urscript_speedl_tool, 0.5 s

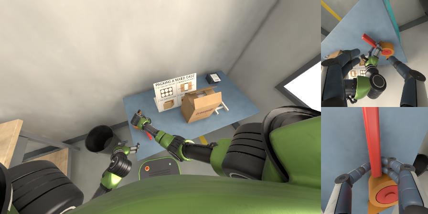R -131 922 327, -13 99 -8, -84 -15 -51, 16, tips 0 -14 143, 12 18 146, -12 19 146. L -191 738 156, 24 83 50, -94 8 32, 65, tips 0 42 146, 12 -40 146, -12 -41 147. Base. Camera 958, 0 86 52, 100 0 0

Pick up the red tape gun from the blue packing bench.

speedl(in_tool([0.003, -0.036, -0.029, -0.85, -0.04, -0.07]), a=5) # right
rq_move(252) # right
set_thumb([0.000, -0.002, 0.002]) # right
set_index([0.000, -0.003, -0.002]) # right
set_middle([0.000, -0.003, -0.002]) # right
speedl(in_tool([0.000, -0.001, 0.000, 0.00, 0.00, 0.00]), a=5) # left
rq_move(122) # left
set_thumb([0.000, 0.000, 0.000]) # left
set_index([0.000, 0.000, 0.000]) # left
set_middle([0.000, 0.000, 0.000]) # left
set_base([0.000, 0.000, 0.000])
